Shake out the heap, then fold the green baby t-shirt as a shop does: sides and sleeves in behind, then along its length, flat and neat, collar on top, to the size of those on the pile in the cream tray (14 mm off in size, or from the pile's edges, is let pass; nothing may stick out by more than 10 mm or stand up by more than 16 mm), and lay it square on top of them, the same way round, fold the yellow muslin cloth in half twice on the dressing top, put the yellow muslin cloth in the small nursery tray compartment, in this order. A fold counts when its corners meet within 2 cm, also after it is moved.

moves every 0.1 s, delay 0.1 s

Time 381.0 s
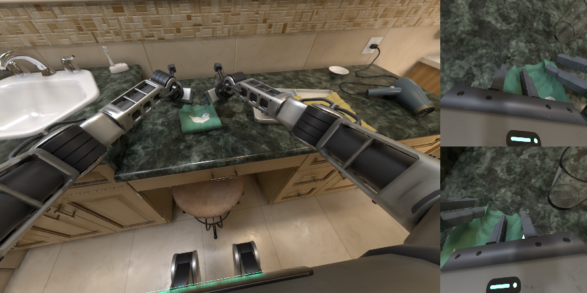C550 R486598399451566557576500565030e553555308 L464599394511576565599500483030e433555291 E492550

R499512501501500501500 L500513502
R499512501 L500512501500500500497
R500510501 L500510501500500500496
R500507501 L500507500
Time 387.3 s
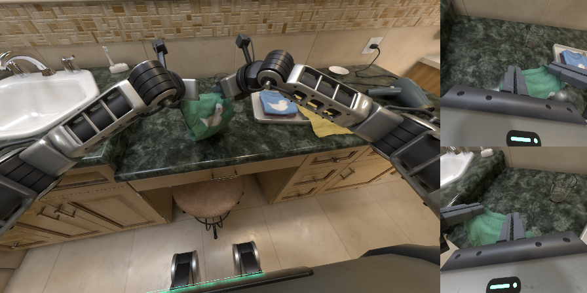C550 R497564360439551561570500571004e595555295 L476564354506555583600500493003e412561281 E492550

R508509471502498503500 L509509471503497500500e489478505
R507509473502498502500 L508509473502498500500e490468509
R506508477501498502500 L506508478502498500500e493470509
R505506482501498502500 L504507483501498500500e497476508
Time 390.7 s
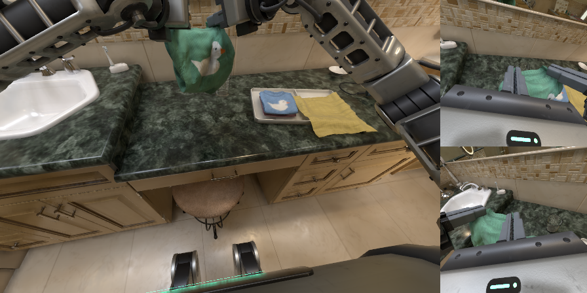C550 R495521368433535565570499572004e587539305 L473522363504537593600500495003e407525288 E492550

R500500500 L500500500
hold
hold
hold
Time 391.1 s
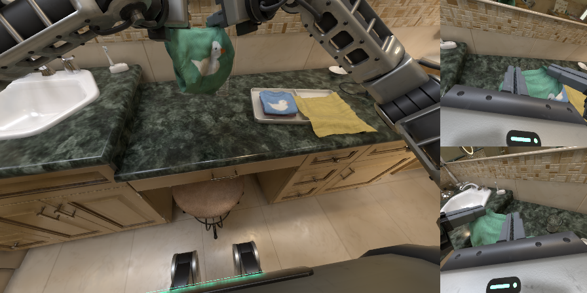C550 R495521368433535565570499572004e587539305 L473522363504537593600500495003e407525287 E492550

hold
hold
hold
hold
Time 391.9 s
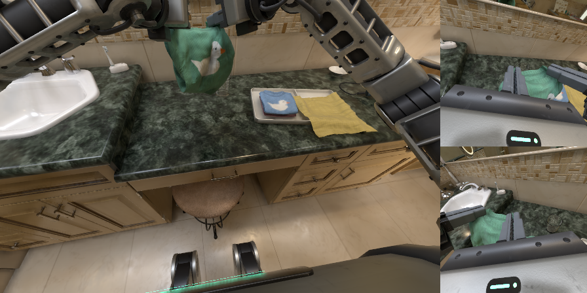C550 R495521368433535565570499572004e587539305 L473522363504537593600500495003e407525287 E492550

hold
hold
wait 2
E500497
E504479
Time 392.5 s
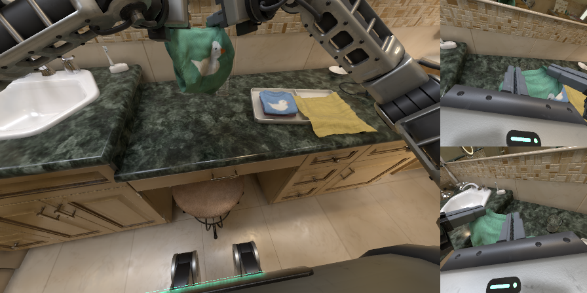C550 R495521368433535565570499572004e587539305 L473522363504537593600500495003e407525287 E492550

E509452
E513427
E515419
E512435
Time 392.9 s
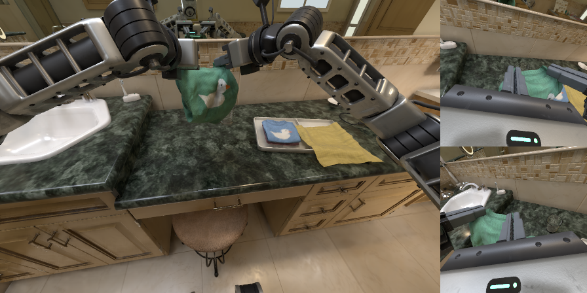C536 R501527366436535568573499569004e591545298 L479527361508537592600500491003e410531289 E495536

hold
hold
hold
hold
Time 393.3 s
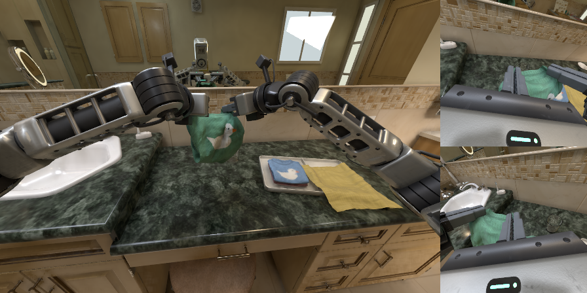C528 R504530365437535570574499567004e592548295 L483531361511537592599500488003e412534290 E496528

hold
hold
hold
L500500500500500500512
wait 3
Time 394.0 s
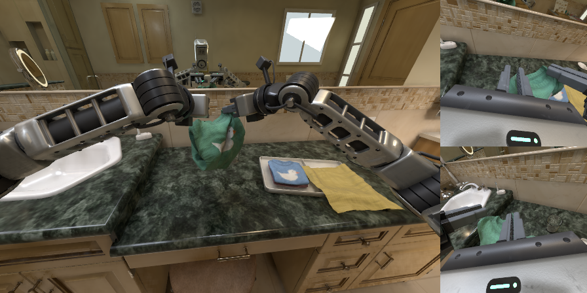C528 R505530365437535570574499567004e592548295 L483531361511537592599500488015e412534290 E496528

L500500500500500500515
hold
hold
hold
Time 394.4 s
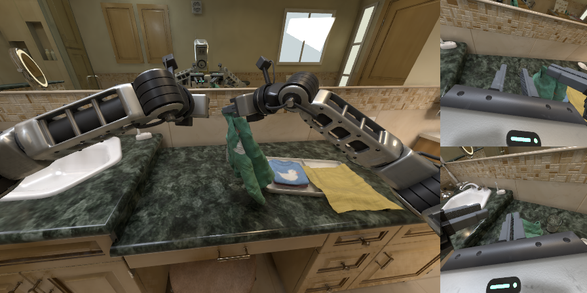C528 R505530365437535570574499567004e592548295 L483531361511537592599500488030e412534290 E496528

L500498499500500500505
L499495498499500500500
L497491497499500500503
L495487496499500500500
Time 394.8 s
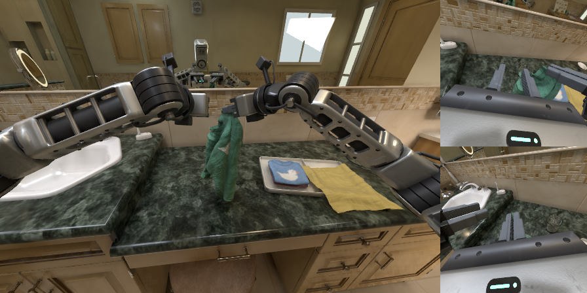C528 R505530365437535570574499567004e592548295 L483529360511538592599500488038e412533290 E496528

L495487495498500500500
L495489495498500501500
L495493497498500500503
L496498499497500499500e497495498
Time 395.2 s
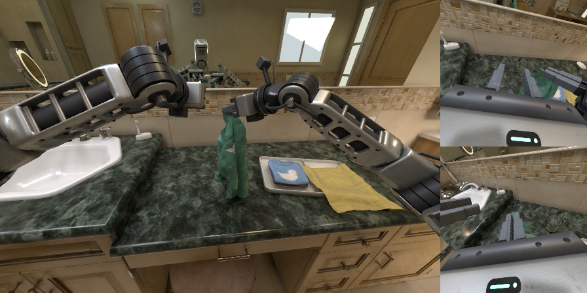C528 R505530365437535570574499567004e592548295 L480524358511540591599500488041e410530289 E496528

L496501500497500498500
L497501499497499497500
L497501499496499495500
L497501499496499493500
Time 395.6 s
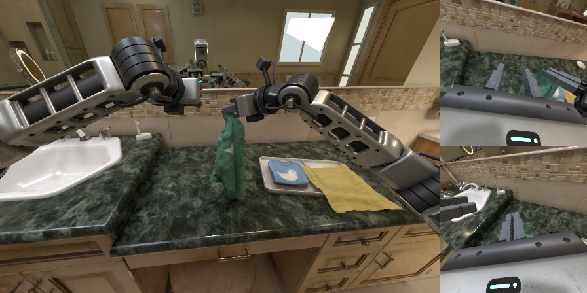C528 R505531365437535570574499567004e593548295 L479525358512544589599496489041e410530288 E496528

L496501500496499492503
L496501500495499491500
L497501499494498490500
L498501499494498489500
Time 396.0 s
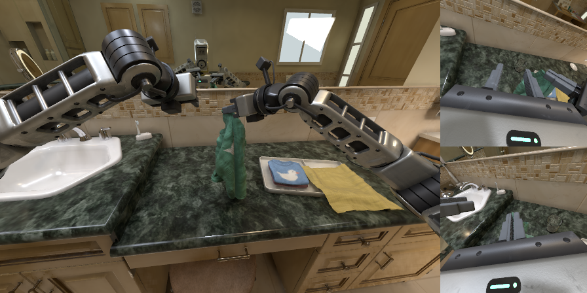C528 R505531365437535570574499567004e593548295 L477525358516549586598483491044e408531288 E496528

L497501499493497489500
L497501500493497488500
L498502499493497487500
L497502499492497486500
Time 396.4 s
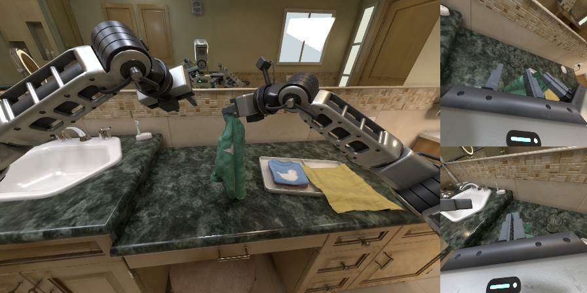C528 R505531365437535570574499567004e593548295 L476525357522554582594465498044e407533288 E496528

L497501499491496486503
L498501500491496486500
L498501499491495485500
L498501499491495485500
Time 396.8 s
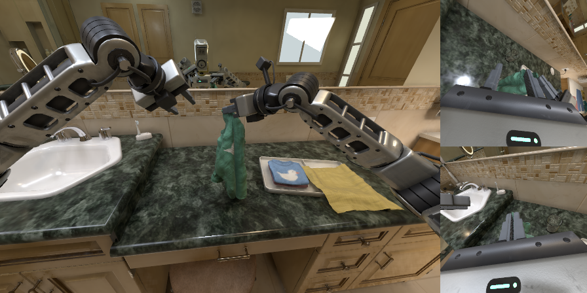C528 R505531365437535570574499567004e593548295 L475526357529559576584447509047e407536287 E496528

L497501499490495485500
L498501499489495485500
L498501499489495485500
L498501499489494485500
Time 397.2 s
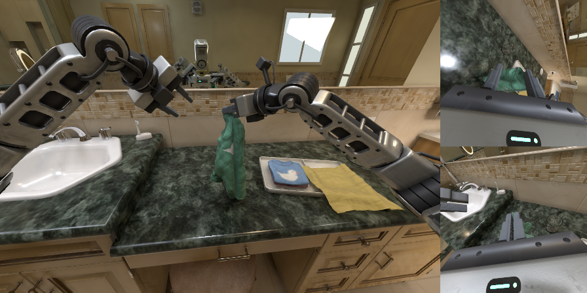C528 R505531365437535570574499567004e593548295 L474526357537562569569432524047e407538287 E496528

L498500499489494485500
L499500499488495485500
L499501499488495486500
L499501499488494486500
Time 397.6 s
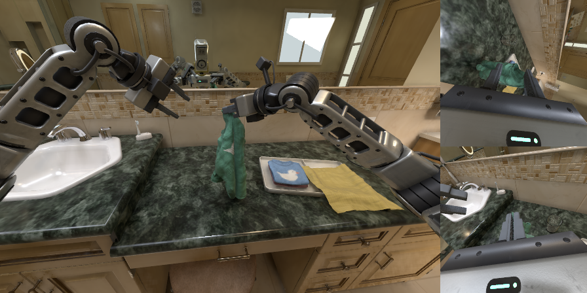C528 R505531365437535570574499567004e593548295 L473527356546564561550424542047e407540288 E496528

L499501499488494487500
L498500499488494487500
L498500499488495488500
L499501499488495488500
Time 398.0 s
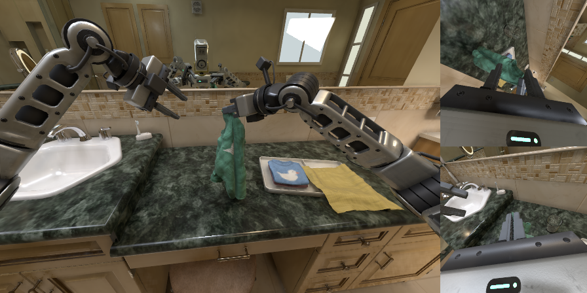C528 R505531365437535570574499567004e593548295 L473527356554565554530425559047e408541288 E496528

L499501499488495489500
L499500499489495489500
L499500499489495490503
L498500499489495491500
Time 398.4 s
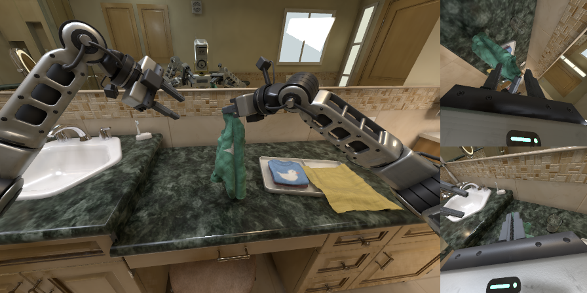C528 R505531365437535570574499567004e593548295 L472527355561564547513433573049e408543288 E496528

L498500499490496491500
L499500499491497492500
L499500500491497493500
L499500499492497494500
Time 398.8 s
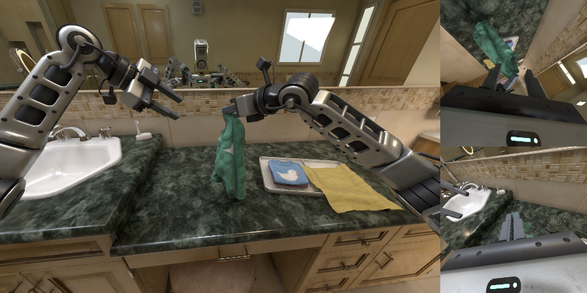C528 R505531365437535570574499567004e593548295 L472527355566562541501444583050e409543288 E496528

L499500499493497495500
L499500499494498495500
L500499500496498497500
L500500500498499499500
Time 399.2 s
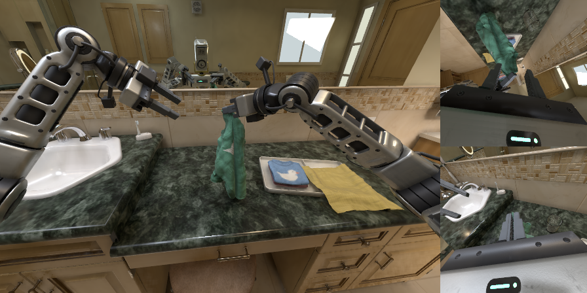C528 R505531365437535570574499567004e593548295 L471527355570561538494453588050e409544288 E496528

hold
hold
R500500497499496499500 L500504497499501498500
R501500494497492497500 L501509494498501497500
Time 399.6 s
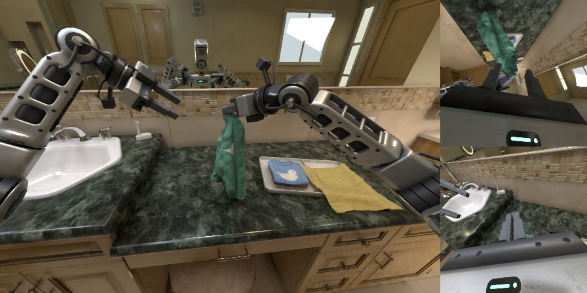C528 R504531364436535568573499568004e593548294 L471528354570561537493454589050e409544288 E496528

R502499492497489496500 L500512492497501496500
R502498490497486496500 L501513490496502496500
R502498489496484497500 L501515489495503495500
R503498488497483497500 L501516488495503494500
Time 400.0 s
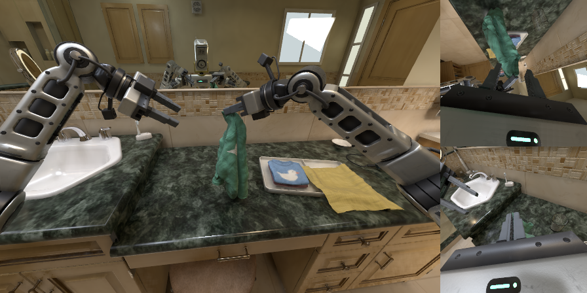C528 R505530360427542553558500581004e594546294 L472533350575558531493460591050e406550286 E496528

R502498487498482498500 L501518488495502494500
R502498486498482499500 L501518488496502495500
R502498486498481499500 L502517488496503494500
R502497487499481499500 L501517488495503494500
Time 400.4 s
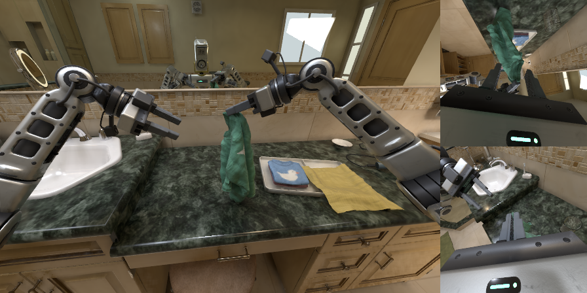C528 R507529354416545531535501594004e593546295 L472541345581553525493466594050e404558282 E496528

R501496487500482498500 L501518489495502494500
R501497487501483498500 L501517489496502495500
R501498488501484497500 L501517490497502495500
R501499489501484496500 L502517491497502495500
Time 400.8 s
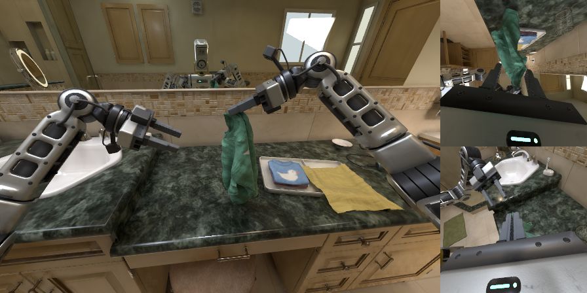C528 R507528349413548509510500599004e589544297 L473548340586548519493473596050e402565277 E496528

R501499489502483494500 L503518492496501494500
R501498488502483494500 L503518491496501494500
R501498488502483494500 L503518491496501494500
R501499488501482494500 L504518492496502494500
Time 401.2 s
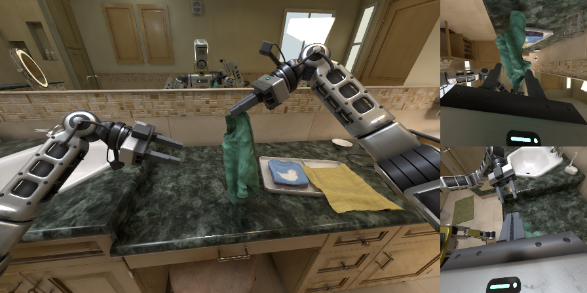C528 R508527344417555489485497599004e583540300 L474556336590541516493479597050e401572272 E496528

R502498489501481494500 L504519492496502494500
R502498489501482495500 L504519493497501495500
R502498489501482496500 L504517493497501495500
R502498490500483497500e483484503 L504516493497501495500
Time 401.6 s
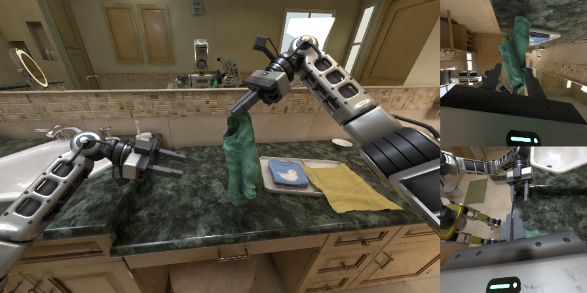C528 R509526339427561469459498591004e575533303 L476564333593534512493484599050e402579267 E496528

R502498491499485498500e486481503 L503515494497501495500
R502498492499486498500e487483500 L503513494497501496500
R501498493499488499500e488485500 L503511495498501497500
R501499495499490500500e493484498 L502509496498500497500
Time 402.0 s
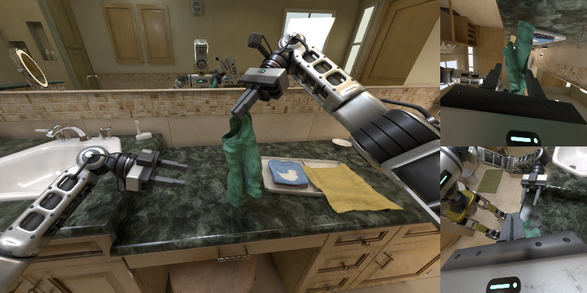C528 R509525336437562453441500581004e569526303 L477569331595529509494489599050e403583264 E496528

R501499497e497490499 L501505498499500498500
hold
hold
hold
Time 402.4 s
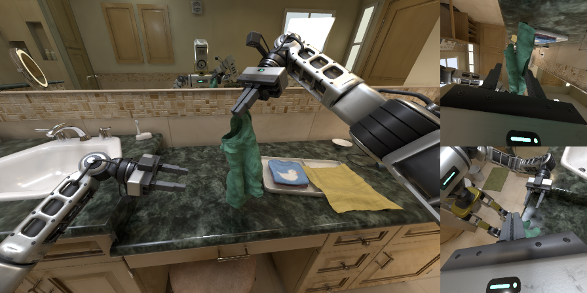C528 R509525335439561450437500578004e569523303 L477570330596527509494490599050e403584263 E496528

hold
hold
hold
hold
L509500501
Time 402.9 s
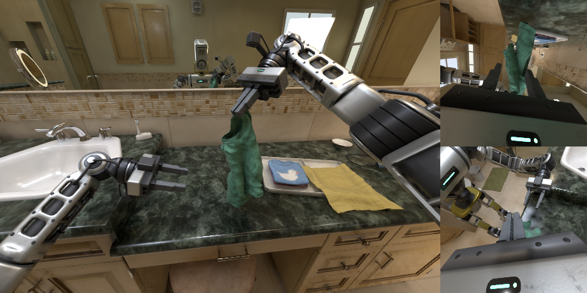C528 R509525335439561450437500578004e569523303 L477571330596527509494490599050e403584263 E496528

L520499501500500499496
L528498502
L531498502500500499494
L533498502501500499500
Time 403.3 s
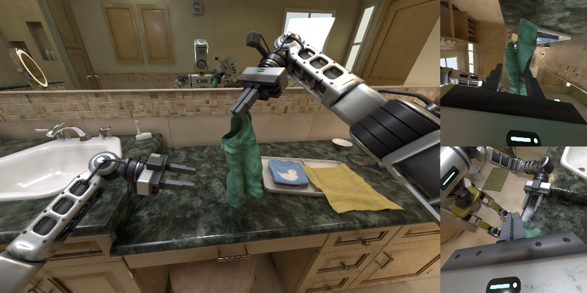C528 R509525335439561450437500578004e569523303 L486570331596526509494490599044e408585266 E496528

L534498502501500498500e521505510
L532499502e521505510
L528500502
L523500502
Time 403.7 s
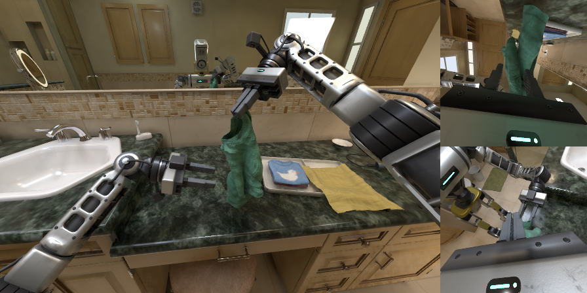C528 R509525335439561450437500578004e569523303 L500570332597524509494489599044e416587270 E496528

L521501503
L520503503
L518504503
L516503503
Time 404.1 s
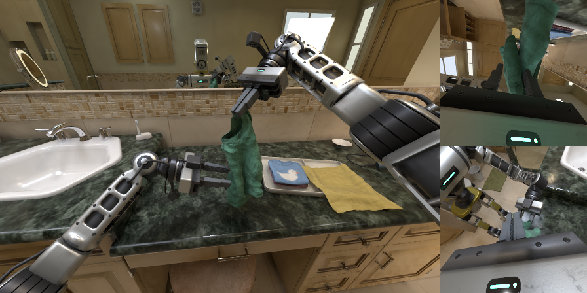C528 R509525335439561450437500578004e569523303 L509570333597524509494489599044e421587273 E496528

L515503504
L513503503
L509503502500500500497
L505502501500500500508
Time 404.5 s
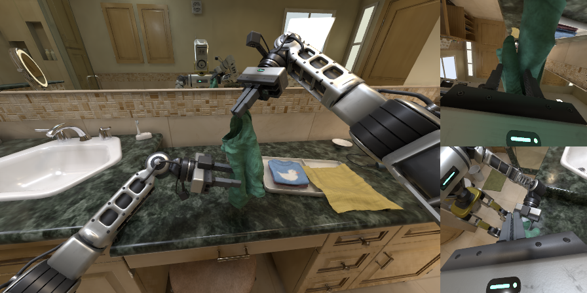C528 R509525335439561450437500578004e569523303 L515572334597524509494489599044e425587275 E496528

L502501500500500500510
hold
L500500500500500500490
hold
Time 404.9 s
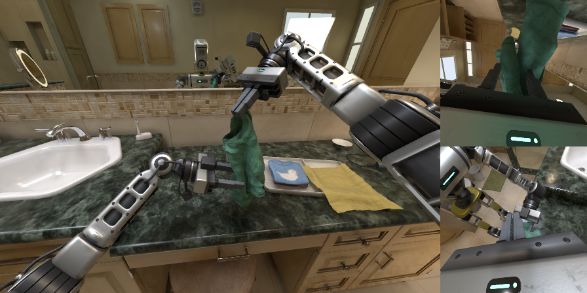C528 R509525335439561450437500578004e569523303 L516572334597524509494489599047e425587275 E496528

hold
hold
hold
hold
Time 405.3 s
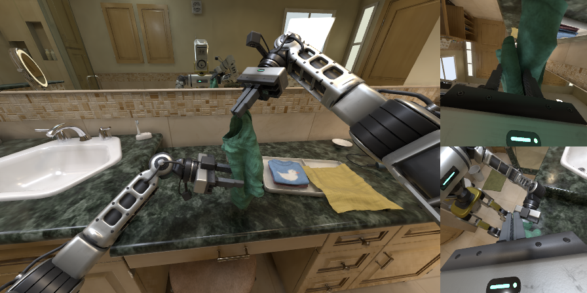C528 R509525335439561450437500578004e569523303 L516572335597524509494489599043e425587275 E496528

hold
hold
hold
hold
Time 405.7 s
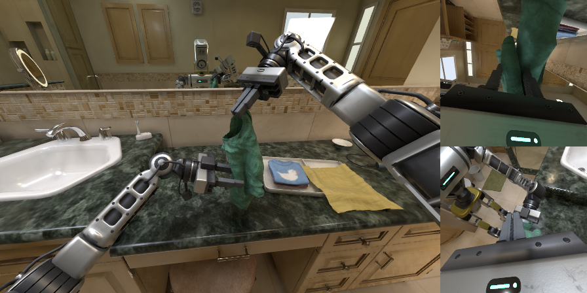C528 R509525335439561450437500578004e569523303 L516572335597524509494489599043e425587275 E496528

hold
hold
hold
hold
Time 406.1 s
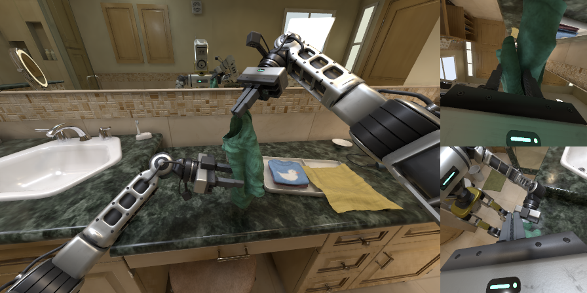C528 R509525335439561450437500578004e569523303 L516572335597524509494489599043e425587275 E496528

hold
hold
hold
L499500499500500500490
L499500499500500500490
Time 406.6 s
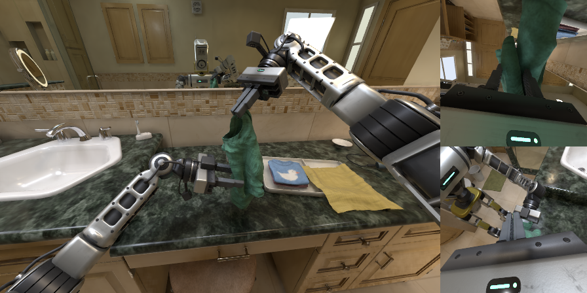C528 R509525335439561450437500578004e569523303 L516572334597524509494489599034e425587275 E496528

L499500499500500500490
L499500498500500500490
L499500498500500500490
L499500499500500500490
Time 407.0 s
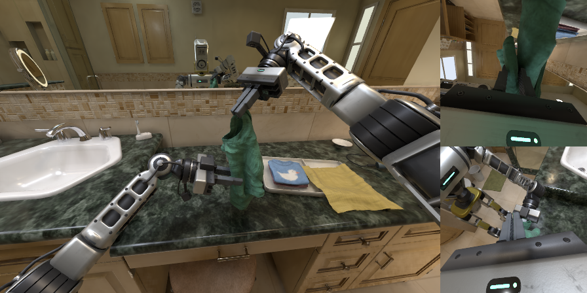C528 R509525335439561450437500578004e569523303 L516572334597524509494489599015e424587274 E496528

L500500499500500500492
L500500499500500500494
hold
L500500500500500500495
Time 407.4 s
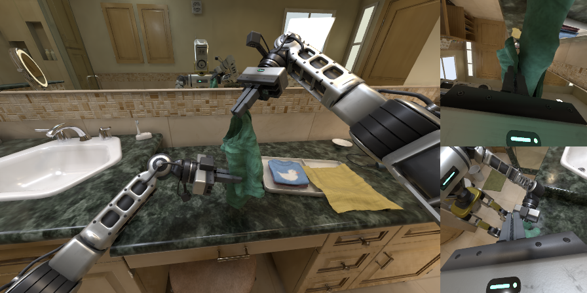C528 R509525335439561450437500578004e569523303 L515572333597524509494489599004e424587274 E496528

hold
hold
hold
hold
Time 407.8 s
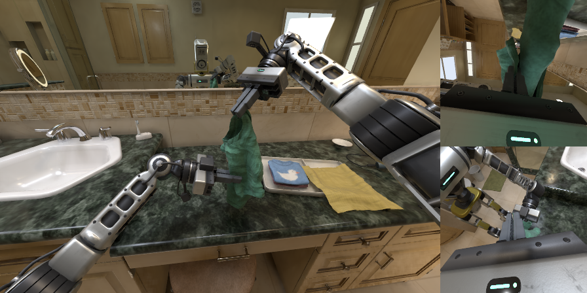C528 R509525335439561450437500578004e569523303 L515572333597524509494489599002e424587274 E496528

hold
hold
hold
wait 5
R506503501500503500500 L490492499500500503500
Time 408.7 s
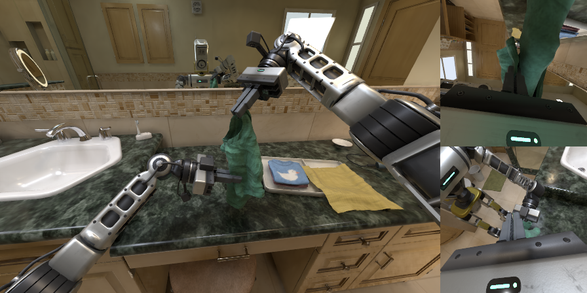C528 R509525335439561450437500578004e569523303 L516572333597524509494489599002e424587274 E496528

R512505503500507500500 L480484499500499506500
R517506504500511501500 L473478498500499509500
R519507505499512502500 L470475498500499510500
R520508505498513502500 L467472498500498511500
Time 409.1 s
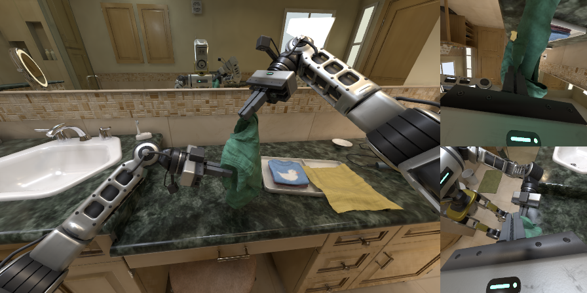C528 R516528337431560459449500586004e580528301 L505563333593535510493488599002e416579277 E496528

R519508505498513503500 L468471498500498511500e482473509
R515508505499512503500 L473470498500498511500e487472510
R510507505499511503500 L479470499501498511500e492470512
R504507504499511503500 L484469501501498510500
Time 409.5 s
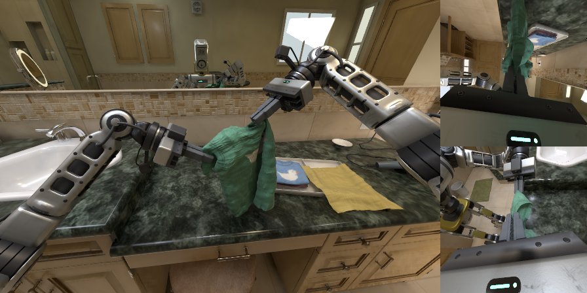C528 R522531339423557471465500594004e591534296 L493551332585550514492486599002e409567281 E496528

R501506504499510503500 L489468502501498509500
R500505504499509503500 L492466502500498509500
R500504503499508503500 L492465503501498509500
R500505503499508504500 L493465504501498509500
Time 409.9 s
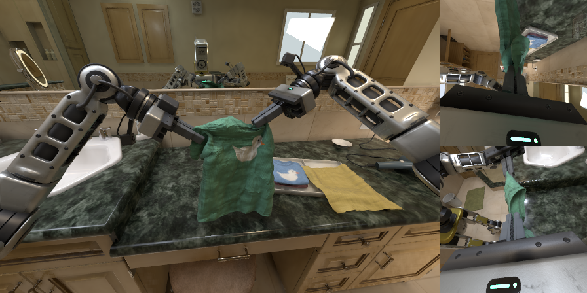C528 R522533340417552482478500598004e597538293 L489536333577561516492484598002e410553287 E496528

R500506503499508504500 L494467504501498508500
R500507503499507503500 L495469504501498507500
R500508502500506503500 L496472503501498506500
R496512501500505503500 L499475504501498506500
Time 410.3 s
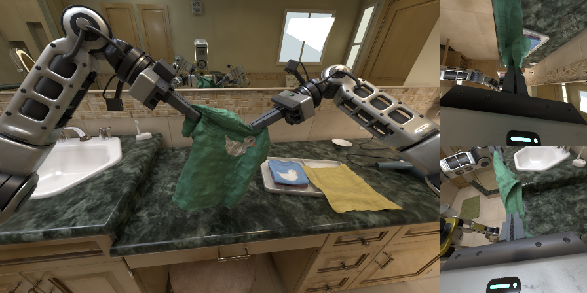C528 R522536341412547490489500599004e601542290 L487523335569569519491482598002e413539291 E496528

R491517500500504503500 L502477504501498506500
R485523499500504503500 L504479504501498505500
R481525499500503502500 L505481503501498504500
R482524499500503501500 L505483503501499504500
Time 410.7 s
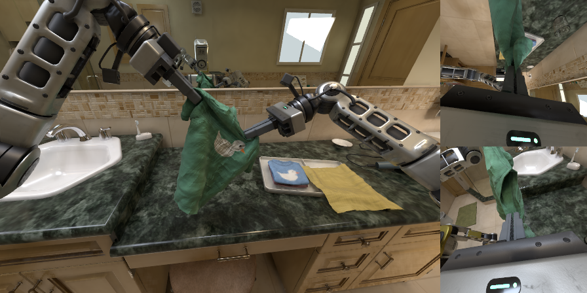C528 R515543341409541495494500600004e602547288 L489516336562575521490481598002e419528293 E496528

R485522499500502500500 L503485502501499503500
R492516499 L501489501
R498510499499500499500
R501507500499500498500
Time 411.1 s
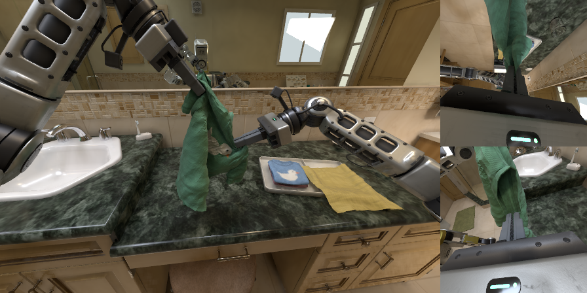C528 R511547340408539497496500600004e602551288 L490513337559578522490480598002e422524293 E496528

L499495500
hold
hold
hold
